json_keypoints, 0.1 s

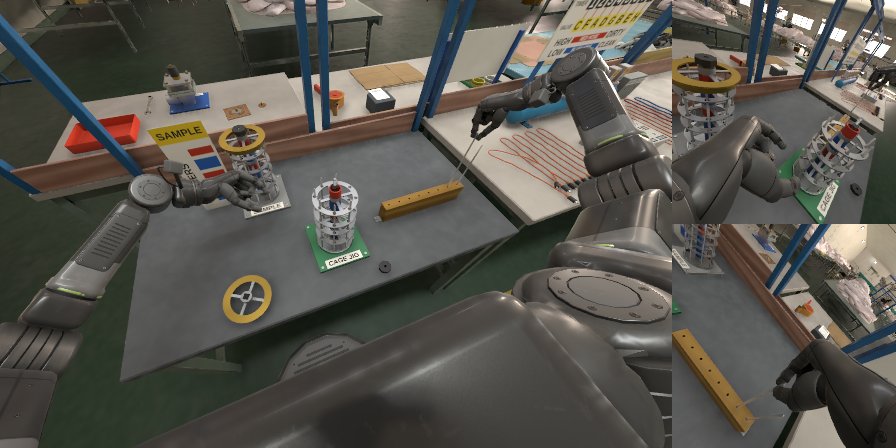R 473 -633 294, 5 2 -100, 94 34 5, 0, tips 15 38 125, 16 53 126, 6 44 67, -10 41 59, -21 41 53. L 499 14 242, -41 -71 -58, -87 50 0, 29, tips 15 -16 125, 15 -76 125, 6 -44 74, -10 -40 66, -21 -39 60. Base. Head -21 54. Camera 65 -29 685, 53 -21 -82, -36 -93 0
{"right": {"points": [467.4, -635.5, 414.3, 463.8, -636.9, 294.0, 482.5, -630.0, 295.0], "thumb": [15.0, 37.7, 124.8], "index": [16.4, 53.0, 126.1], "middle": [6.0, 43.9, 66.6], "ring": [-10.3, 41.4, 59.3], "little": [-21.4, 41.0, 53.5]}, "left": {"points": [547.9, 99.2, 310.8, 477.9, 26.3, 241.7, 520.2, 2.1, 241.6], "thumb": [14.9, -16.3, 124.6], "index": [15.3, -76.4, 125.1], "middle": [6.1, -43.7, 74.1], "ring": [-9.6, -40.3, 65.8], "little": [-21.0, -38.9, 59.7]}, "base": [0.0, 0.0, 0.000], "head": [-0.367, 0.949]}

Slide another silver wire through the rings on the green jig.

{"right": {"points": [467.6, -625.6, 454.6, 463.7, -627.1, 334.3, 482.9, -620.1, 335.3], "thumb": [16.3, 45.5, 122.8], "index": [17.7, 46.1, 124.1], "middle": [6.0, 43.9, 66.5], "ring": [-10.6, 41.7, 59.0], "little": [-20.9, 40.6, 53.9]}, "left": {"points": [547.9, 99.2, 310.8, 477.8, 26.4, 241.6, 520.1, 2.1, 241.5], "thumb": [14.9, -16.4, 124.6], "index": [15.2, -76.4, 125.1], "middle": [6.1, -43.7, 74.3], "ring": [-9.7, -40.4, 65.1], "little": [-20.8, -38.8, 59.8]}, "base": [-0.1, 0.2, 0.000]}
